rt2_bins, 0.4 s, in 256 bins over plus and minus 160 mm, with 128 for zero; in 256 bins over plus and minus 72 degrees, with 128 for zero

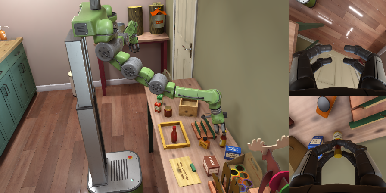R 693 -436 927, 27 -10 -96, 35 94 1, 0, tips 18 -7 144, 18 5 143, -18 17 146, -18 -16 146. L 287 728 1025, 0 0 -100, -43 90 0, 26, tips 19 21 131, 18 -21 130, -18 -22 130, -18 22 131. Base. Camera 141 -1502 1879, 9 85 -52, 99 -13 -4

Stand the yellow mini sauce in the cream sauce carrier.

0 128 128 154 128 128 129 254 128 124 130 128 133 131 128 132 130 128 123 131 128 128 128 128 128 128 201 128 128 128 128 128 128 128 128 128 128 128 128 128 128 128
